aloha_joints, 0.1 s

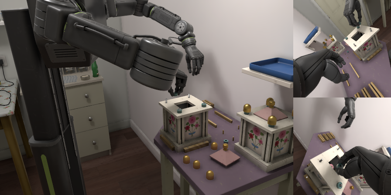R joints 71 33 -98 129 33 -68 65, 380 13 209, 0 0 -100, 75 66 0, 11, tips 13 29 103, 19 52 105, 6 52 105, -8 35 47, -19 35 43. L joints 95 67 -117 108 108 -36 -38, 468 231 221, 0 0 -100, -42 91 0, 25, tips 12 -20 104, 20 -58 105, 5 -58 105, -8 -33 55, -18 -33 50. Torso joints 850. Base. Camera 352 -877 555, -8 92 -37, 100 6 -6
[1.651, 1.166, -2.034, 1.888, 1.887, -0.623, -0.669, 0.31, 0.012, -0.020, 0.104, 0.020, -0.058, 0.105, 0.005, -0.058, 0.105, -0.008, -0.033, 0.055, -0.018, -0.033, 0.050, 1.244, 0.571, -1.714, 2.251, 0.575, -1.179, 1.128, 0.13, 0.013, 0.029, 0.103, 0.019, 0.052, 0.105, 0.006, 0.052, 0.105, -0.008, 0.035, 0.047, -0.019, 0.035, 0.043, 0.850, 0.000, 0.000, 0.000]

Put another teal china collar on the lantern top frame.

[1.654, 1.167, -2.034, 1.890, 1.886, -0.625, -0.666, 0.31, 0.013, -0.020, 0.104, 0.020, -0.058, 0.105, 0.005, -0.058, 0.105, -0.008, -0.033, 0.055, -0.018, -0.033, 0.050, 1.205, 0.428, -1.739, 2.245, 0.503, -1.282, 1.232, 0.00, 0.013, 0.038, 0.101, 0.019, 0.047, 0.104, 0.005, 0.047, 0.103, -0.009, 0.035, 0.048, -0.018, 0.034, 0.044, 0.849, 0.000, 0.000, 0.000]
